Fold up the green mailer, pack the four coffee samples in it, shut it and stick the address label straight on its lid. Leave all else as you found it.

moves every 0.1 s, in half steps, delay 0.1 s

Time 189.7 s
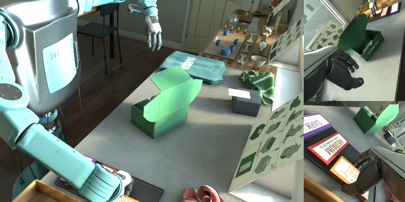C533 R486670370500600500542500591054t515512625i521580626m504580626e421594374 L509618538499600500453500588026t515474624i521433625m504432625e458580618

Rt500504500i500498500m500499499
Rt500508500i500497500m500498499
Rt500508500
Rt500509499i500495499m500496499
Ri500494499m500495499
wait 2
R502484501
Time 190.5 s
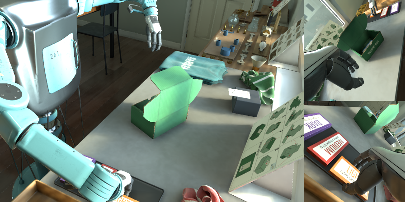C533 R486670370500600500542500591051t515513624i521579625m504579625e421594374 L509618538499600500453500588026t515474624i521433625m504432625e458580618

R501462503
R500436509498504499500
R496420518498512499500
R492434538501528498500
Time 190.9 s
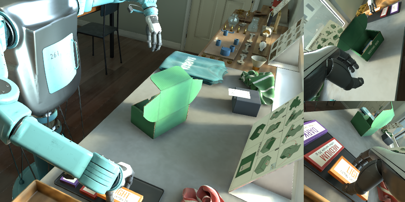C533 R486658372500600499546501589051t515513624i521578625m504579625e415586369 L509618538499600500453500588026t515474624i521433625m504432625e458580618

R490458557502546495500
R486472569503554493500e419462474
R487478573503554493500
R489484568502550495500
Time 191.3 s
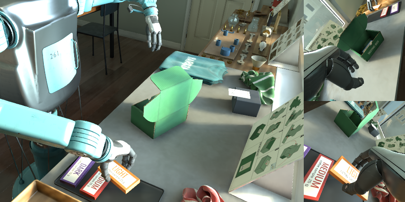C533 R484650385504600498575498566051t515513624i521578625m504579625e399578364 L509618538499600500453500588026t515474624i521433625m504432625e458580618

R489488559502544495500
R490490555502538495500
R489492552503536497500e486502498
R489492552503536497500e492518499
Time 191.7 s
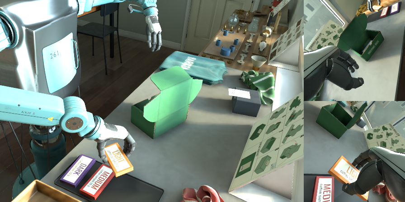C533 R482648396507600498589495545051t515513624i521578625m504579625e396574363 L509618538499600500453500588026t515474624i521433625m504432625e458580618

R490494550502540496500e496532500
R491492559500548496500
R491490568501554494500
R492490575501556492500
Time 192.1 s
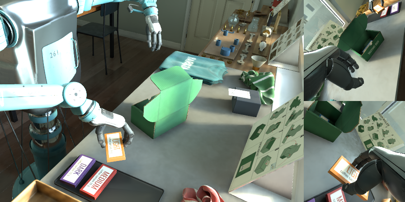C533 R480647408508600496599492514051t515513624i521578625m504579625e395579363 L509618538499600500453500588026t515474624i521433625m504432625e458579618

R492490575501558492500
R490490575501558492500e608526538
R490490575501558492500e626522557
R495492574501556494500e632520578
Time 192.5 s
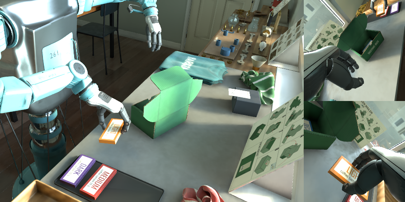C533 R478644426513599493594486468051t515513624i521578625m504579625e419586371 L509618538499600500453499588026t515474624i521433625m504432625e458580618

R496492575502556496500e625526597
R498494576502558496500e617524610
R504496579499552497500e614478627
R524500581498536499500e596448623
